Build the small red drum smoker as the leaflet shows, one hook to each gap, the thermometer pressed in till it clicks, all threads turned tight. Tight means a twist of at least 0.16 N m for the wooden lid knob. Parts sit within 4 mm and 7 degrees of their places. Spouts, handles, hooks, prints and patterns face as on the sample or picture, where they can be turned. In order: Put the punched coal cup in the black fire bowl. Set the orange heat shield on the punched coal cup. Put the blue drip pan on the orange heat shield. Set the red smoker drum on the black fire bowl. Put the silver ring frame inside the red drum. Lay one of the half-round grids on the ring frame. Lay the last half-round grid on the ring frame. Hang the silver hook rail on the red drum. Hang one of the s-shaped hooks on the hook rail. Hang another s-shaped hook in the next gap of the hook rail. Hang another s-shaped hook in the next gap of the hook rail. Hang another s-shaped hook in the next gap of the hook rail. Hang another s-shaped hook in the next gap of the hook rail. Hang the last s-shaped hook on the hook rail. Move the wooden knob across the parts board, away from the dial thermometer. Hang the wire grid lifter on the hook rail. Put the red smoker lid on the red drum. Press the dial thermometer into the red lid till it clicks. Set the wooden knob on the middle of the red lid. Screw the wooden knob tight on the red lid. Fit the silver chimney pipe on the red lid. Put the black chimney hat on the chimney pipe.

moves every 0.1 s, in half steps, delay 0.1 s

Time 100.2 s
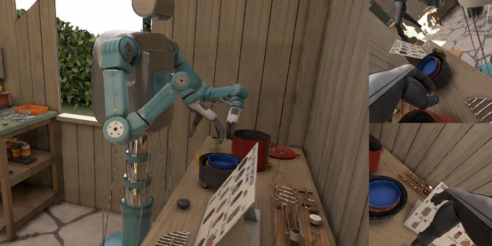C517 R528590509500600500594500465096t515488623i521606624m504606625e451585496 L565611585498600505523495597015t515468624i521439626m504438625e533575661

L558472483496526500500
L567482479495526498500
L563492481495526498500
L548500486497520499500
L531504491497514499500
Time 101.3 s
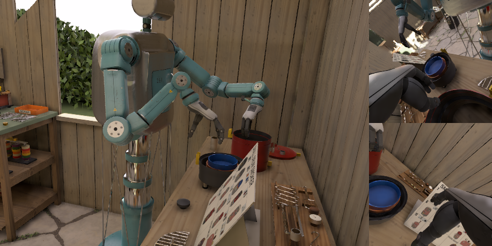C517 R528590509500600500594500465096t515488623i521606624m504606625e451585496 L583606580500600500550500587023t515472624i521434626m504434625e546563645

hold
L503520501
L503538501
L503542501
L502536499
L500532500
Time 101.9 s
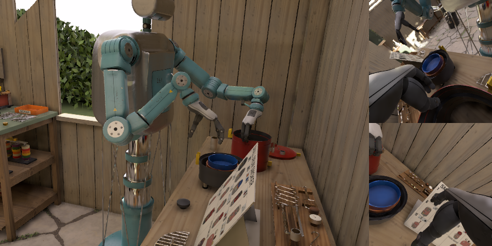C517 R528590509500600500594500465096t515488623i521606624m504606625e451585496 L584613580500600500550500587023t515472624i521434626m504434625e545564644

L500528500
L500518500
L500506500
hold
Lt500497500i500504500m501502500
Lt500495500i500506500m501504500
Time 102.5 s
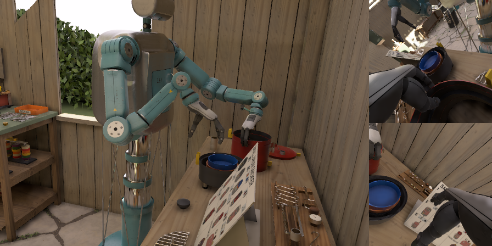C517 R528590509500600500594500465096t515488623i521606624m504606625e451585496 L584617580500600500550500587023t515472624i521434626m504434625e544565643

Lm500504500
Lt500496500i500506500m500504500
Lt500496500i500506500m500504500
Lt500496500i500506500m500504500
Lt500496500i500507499m500505500
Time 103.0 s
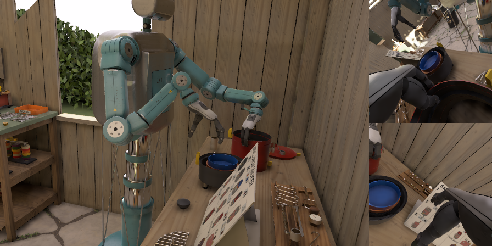C517 R528590509500600500594500465096t515488623i521606624m504606625e451585496 L584617580500600500549500587011t515466624i521442626m504439625e544565643

Lt500496500i500503499m500505500
Lt500496500i500501499m500505500
Lt500496500m500505500
Lt500496500m500505500
Lt501493498i500506498m500502499
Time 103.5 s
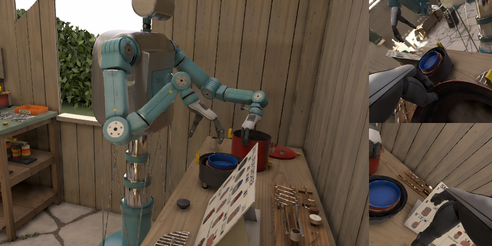C517 R528590509500600500594500465096t515488623i521606624m504606625e451585496 L584617580500600500549500587001t515461624i521445626m504445625e544565643

Lt503477489i499517493m500507495
Lt506463477i498527486m501513492
Lt506460474i497529484m501515491
Li496529483
L504498499500496500500i497529483
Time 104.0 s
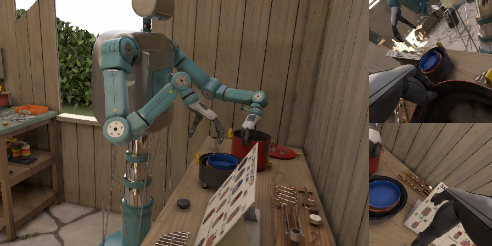C517 R528590509500600500594500465096t515488623i521606624m504606625e451585496 L584618580500600500549500587000t516457623i521447625m505447625e544566643

L509498495500488500500
L515498490500478500500
L523498487500468500500
L529498487500464500500
L529498487500462500500
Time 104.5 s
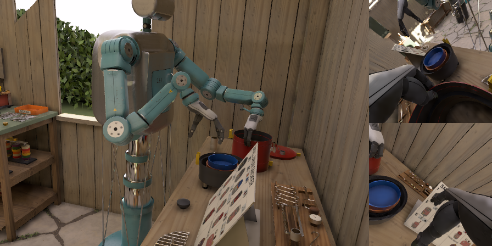C517 R528590509500600500594500465096t515488623i521606624m504606625e451585496 L587617578500600500536500593000t515457623i521447625m505447625e544566643

L530500489502462499500
L529498491501462497500
L530498495499460498500
L531500497500460500500t507461475i497527484m500517491
L532498499500462500500
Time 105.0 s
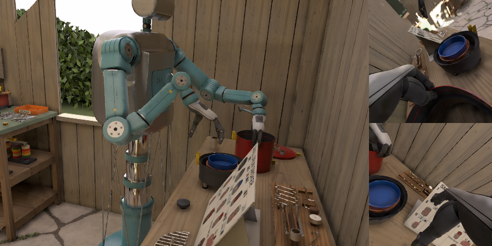C517 R528590509500600500594500465096t515488623i521606624m504606625e451585496 L594617576500600500502500600000t514457623i521448625m506445625e542567643

L530498501500462500500
L529500504500460500500
L528500507500460500500
L529500508502462499500t511460474i498524485m503519489
L528500511502462499500
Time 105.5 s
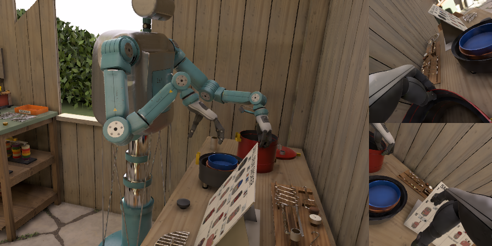C517 R528590509500600500594500465096t515488623i521606624m504606625e451585496 L602617576500600500467500594000t512458623i521450624m502444626e541569644

L526500512500460500500
L525500514500460500500
L525500516500460500500
L524500519500460500500t512460474i498522487m501521488
L520500520500460500500
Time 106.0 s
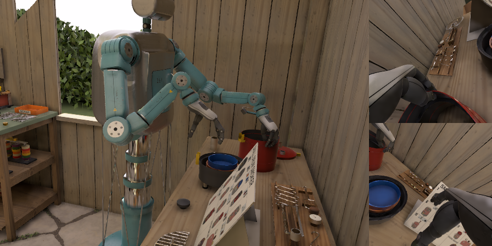C517 R528590509500600500594500465096t515488623i521606624m504606625e451585496 L609617579500600500437500577000t511458623i521451624m505443626e540570644

L519500521502462499500
L517500522503462501500
L515500524501460502500t515460474i498519488m502523486
L514500525500460500500
L510500526500460500500
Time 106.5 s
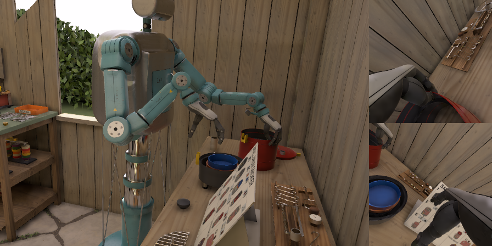C517 R529590509500600500594500465096t515488623i521606624m504606625e451585496 L615617584500600500414500551000t510457623i521453623m504441626e538572643

L507498525501460502500t516460474i498517490m502525486
L508500527501460502500
L505500526503460501500
L502500527503458501500t518460473
L500500528501458502500
